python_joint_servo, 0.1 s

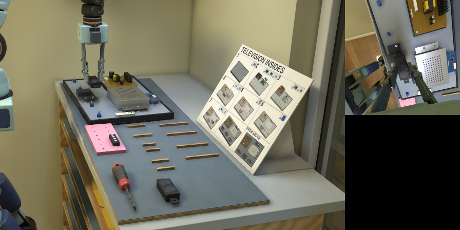R joints -21 17 11 118 -5 45 -57, 383 208 123, 0 -1 -100, 100 4 0, 35. Torso joints 397. Base. Camera 57 -1533 644, 32 88 -35, 95 -32 4
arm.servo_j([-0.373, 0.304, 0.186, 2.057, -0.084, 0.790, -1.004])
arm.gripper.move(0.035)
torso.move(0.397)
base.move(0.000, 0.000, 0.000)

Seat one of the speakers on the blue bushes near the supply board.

arm.servo_j([-0.468, 0.354, 0.213, 1.983, -0.100, 0.812, -0.877])
arm.gripper.move(0.027)
